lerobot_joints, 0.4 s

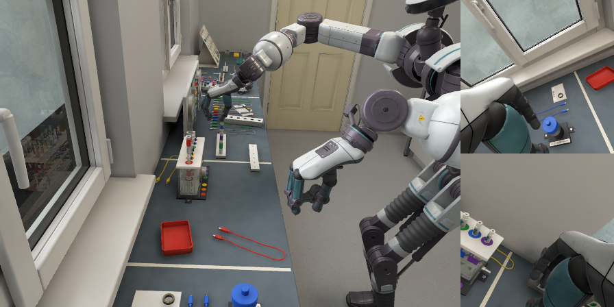R joints 121 39 -108 101 48 -61 76, 832 -114 191, 11 -6 -99, 99 3 11, 30, tips 21 32 153, 33 83 154, 9 83 155. L joints 107 105 -77 120 70 -65 42, 525 625 308, 0 1 -100, -93 -38 -1, 15, tips 22 -34 153, 23 -83 155, 9 -54 93. Torso joints 472. Base. Camera 643 1279 777, 8 -88 -48, -99 -11 4
{"right_j1.pos": 120.6, "right_j2.pos": 38.6, "right_j3.pos": -108.4, "right_j4.pos": 101.1, "right_j5.pos": 47.8, "right_j6.pos": -61.3, "right_j7.pos": 76.4, "right_grip.pos": 25, "right_thumb_x.pos": 20.8, "right_thumb_y.pos": 32.5, "right_thumb_z.pos": 153.2, "right_index_x.pos": 33.4, "right_index_y.pos": 83.2, "right_index_z.pos": 154.5, "right_middle_x.pos": 8.7, "right_middle_y.pos": 82.8, "right_middle_z.pos": 154.8, "left_j1.pos": 106.7, "left_j2.pos": 105.0, "left_j3.pos": -77.4, "left_j4.pos": 120.0, "left_j5.pos": 70.3, "left_j6.pos": -65.0, "left_j7.pos": 42.1, "left_grip.pos": 12, "left_thumb_x.pos": 21.5, "left_thumb_y.pos": -33.7, "left_thumb_z.pos": 153.1, "left_index_x.pos": 23.0, "left_index_y.pos": -82.9, "left_index_z.pos": 155.1, "left_middle_x.pos": 8.6, "left_middle_y.pos": -54.3, "left_middle_z.pos": 92.8, "t1.pos": 472.5, "forward.pos": 0.0, "left.pos": 0.0, "turn_left.pos": 0.0}

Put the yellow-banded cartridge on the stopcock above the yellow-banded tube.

{"right_j1.pos": 117.4, "right_j2.pos": 46.5, "right_j3.pos": -111.2, "right_j4.pos": 102.8, "right_j5.pos": 42.9, "right_j6.pos": -55.2, "right_j7.pos": 75.1, "right_grip.pos": 25, "right_thumb_x.pos": 21.0, "right_thumb_y.pos": 32.4, "right_thumb_z.pos": 153.2, "right_index_x.pos": 33.3, "right_index_y.pos": 82.4, "right_index_z.pos": 154.5, "right_middle_x.pos": 8.7, "right_middle_y.pos": 82.9, "right_middle_z.pos": 154.8, "left_j1.pos": 106.4, "left_j2.pos": 104.8, "left_j3.pos": -77.7, "left_j4.pos": 119.9, "left_j5.pos": 70.0, "left_j6.pos": -64.8, "left_j7.pos": 42.2, "left_grip.pos": 12, "left_thumb_x.pos": 21.2, "left_thumb_y.pos": -33.3, "left_thumb_z.pos": 153.1, "left_index_x.pos": 23.1, "left_index_y.pos": -83.0, "left_index_z.pos": 155.0, "left_middle_x.pos": 8.6, "left_middle_y.pos": -54.2, "left_middle_z.pos": 92.8, "t1.pos": 474.2, "forward.pos": 0.1, "left.pos": 0.0, "turn_left.pos": 0.0}
